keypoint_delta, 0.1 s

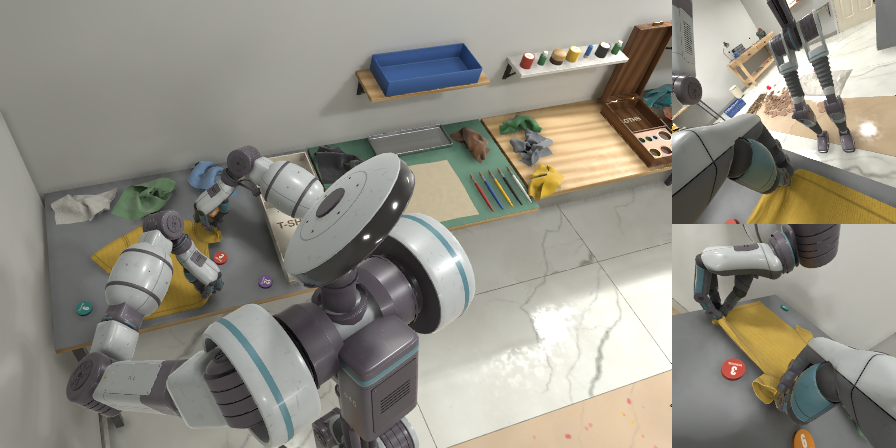R -235 1482 1129, -1 100 0, -88 -1 -48, 0, tips 22 54 150, 30 71 154, 6 66 152. L -230 1491 887, 0 100 0, -94 0 35, 0, tips 20 -52 154, 30 -61 154, 5 -63 155. Base. Camera 1531, 8 78 61, 99 -10 0

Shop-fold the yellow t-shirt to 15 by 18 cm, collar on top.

R492485496501500500500500501t503522490i499480492m500494497 L498495497500500498501500502t506467485i498518491m501511494 B500500500
